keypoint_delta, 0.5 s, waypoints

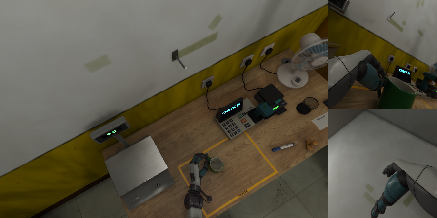R 618 270 453, -92 -17 34, 38 -33 86, 119, tips 21 -14 152, 30 130 154, 6 130 155. L 140 1165 208, 62 33 71, 54 47 -70, 5, tips 21 -43 153, 30 -69 154, 6 -69 154. Camera 1240, -9 91 42, 100 9 0

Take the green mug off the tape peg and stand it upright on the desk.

R499500500t500500500 L482499500514503482508495496t500504500i500496500m500496500
